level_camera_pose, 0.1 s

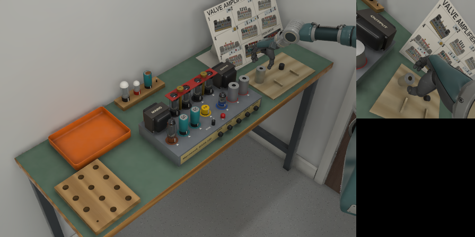R 350 1069 1413, 0 100 0, -70 0 72, 57, tips 15 11 124, 24 83 126, 6 83 125, -10 41 66, -22 39 59. Base. Camera 1175, 0 70 71, 100 0 0
R588767603500600500430500572057t500500500i500500500m500500500r500500500l500500500 B500500500

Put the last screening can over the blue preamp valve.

R588770604500600500430500572057
